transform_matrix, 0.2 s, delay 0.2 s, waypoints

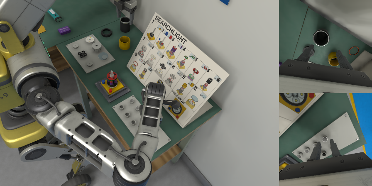R 373 -293 49, 0 0 -100, -28 -96 0, 30. L 555 267 100, 0 -1 -100, 37 -93 0, 75. Base. Camera 89 -610 860, 32 46 -83, 87 -49 6
right matrix: 0.961 -0.278 0.005 0.373 -0.278 -0.961 0.002 -0.293 0.004 -0.003 -1.000 0.049; gripper: 0.030
left matrix: 0.928 0.371 -0.003 0.555 0.371 -0.928 -0.006 0.267 -0.005 0.004 -1.000 0.100; gripper: 0.075
base: 0.000 0.000 0.000

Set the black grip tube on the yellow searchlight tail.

right matrix: 0.961 -0.278 0.005 0.373 -0.278 -0.961 0.002 -0.293 0.004 -0.003 -1.000 0.048
left matrix: 0.922 0.386 0.000 0.571 0.386 -0.922 -0.005 0.296 -0.002 0.004 -1.000 0.093
